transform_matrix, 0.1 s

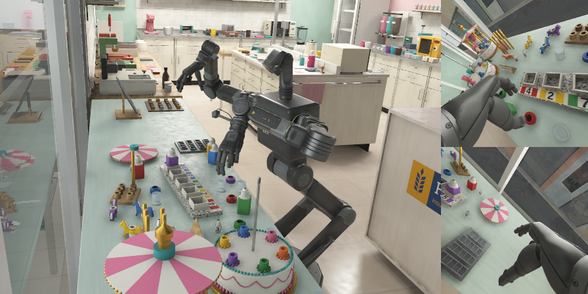R 353 -358 273, 0 0 -100, 100 0 0, 96, tips 15 -12 123, 23 106 124, 6 106 125, -10 40 66, -21 39 60. L 474 302 134, 1 0 -100, -75 -67 0, 57, tips 15 -11 124, 24 -83 126, 7 -83 125, -10 -40 66, -21 -39 60. Base. Camera 1100 1535 724, -41 -84 -35, -90 42 5
right matrix: 0.000 1.000 -0.001 0.353 1.000 0.000 0.002 -0.358 0.002 -0.001 -1.000 0.273; gripper: 0.096; thumb: 0.015 -0.012 0.123; index: 0.023 0.106 0.124; middle: 0.006 0.106 0.125; ring: -0.010 0.040 0.066; little: -0.021 0.039 0.060
left matrix: 0.665 -0.746 0.005 0.474 -0.746 -0.665 -0.002 0.302 0.005 -0.003 -1.000 0.134; gripper: 0.057; thumb: 0.015 -0.011 0.124; index: 0.024 -0.083 0.126; middle: 0.007 -0.083 0.125; ring: -0.010 -0.040 0.066; little: -0.021 -0.039 0.060
base: 0.000 0.000 0.000

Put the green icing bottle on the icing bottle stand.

right matrix: 0.000 1.000 0.000 0.353 1.000 0.000 0.001 -0.358 0.001 0.000 -1.000 0.273; middle: 0.005 0.106 0.125
left matrix: 0.781 -0.624 -0.006 0.452 -0.624 -0.781 0.004 0.368 -0.007 0.001 -1.000 0.130; gripper: 0.058; middle: 0.006 -0.083 0.126
